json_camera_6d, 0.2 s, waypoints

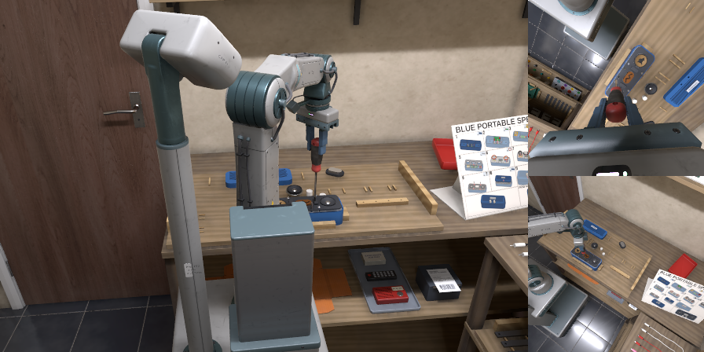R 146 -79 1217, 4 87 50, -69 -34 64, 31. Base. Camera 820, -2 -87 -49
{"arm": {"position": [0.146, -0.079, 1.217], "rotation": [-0.725, 0.369, -0.581, -0.688, -0.338, 0.643], "gripper": 0.031}, "base": [0.000, 0.000, 0.000]}

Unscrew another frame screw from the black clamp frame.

{"arm": {"position": [0.156, -0.080, 1.217], "rotation": [-0.964, 0.163, -0.208, -0.261, -0.463, 0.847], "gripper": 0.000}, "base": [0.000, 0.000, 0.000]}
